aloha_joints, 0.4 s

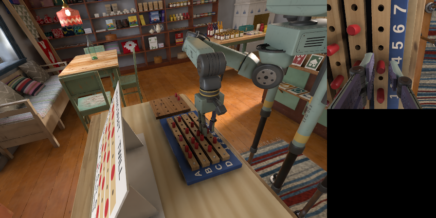R joints 35 108 -76 131 -67 88 -12, 507 193 72, -1 0 -100, -94 -33 1, 23. Torso joints 618. Base. Camera 604 661 472, 11 -83 -54, -99 -6 -11
[0.613, 1.878, -1.329, 2.285, -1.178, 1.545, -0.206, 0.19, 0.618, 0.000, 0.000, 0.000]

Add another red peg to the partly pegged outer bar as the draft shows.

[0.679, 1.891, -1.246, 2.261, -1.115, 1.603, -0.267, 0.19, 0.618, 0.000, 0.000, 0.000]
